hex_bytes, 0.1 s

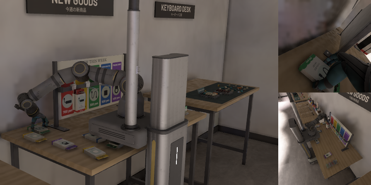R -523 607 1691, -14 98 11, 60 0 80, 55, tips 13 4 105, 18 71 105, 3 72 105. Base. Camera 622, 1 22 97, 100 -3 0

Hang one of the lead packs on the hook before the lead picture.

8008017FC8008008008558028457F98007D97FA8047F37FB800800800
